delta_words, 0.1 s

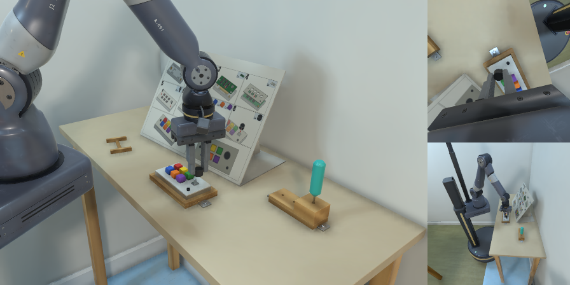R -30 430 774, -1 100 0, -90 -1 -43, 21. Camera 1308, 1 43 90, 100 -1 0

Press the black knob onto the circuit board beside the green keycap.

R left 2 down 14 away 1 tipaway 0 close 9
